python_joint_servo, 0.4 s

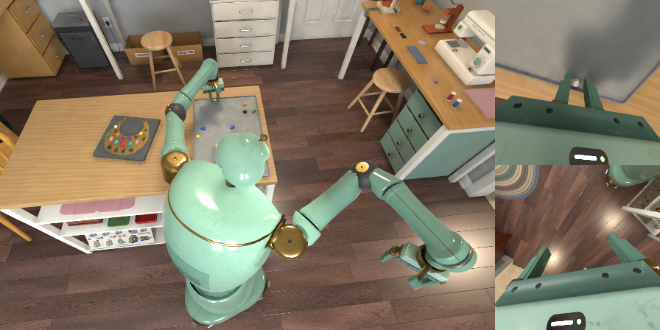R joints 129 13 62 108 15 132 3, 258 -565 193, 0 0 -100, 0 100 0, 110. L joints 97 49 -57 55 115 -129 94, 645 484 21, 2 0 -100, -73 68 -1, 24. Torso joints 146. Base. Camera -139 -261 1009, 45 30 -84, 56 -83 0
right.servo_j([2.251, 0.221, 1.083, 1.888, 0.263, 2.298, 0.047])
right.gripper.move(0.110)
left.servo_j([1.686, 0.854, -0.992, 0.959, 2.012, -2.253, 1.648])
left.gripper.move(0.024)
torso.move(0.146)
base.move(0.000, 0.000, 0.000)

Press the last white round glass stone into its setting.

left.servo_j([1.688, 0.845, -0.989, 0.938, 2.000, -2.247, 1.629])
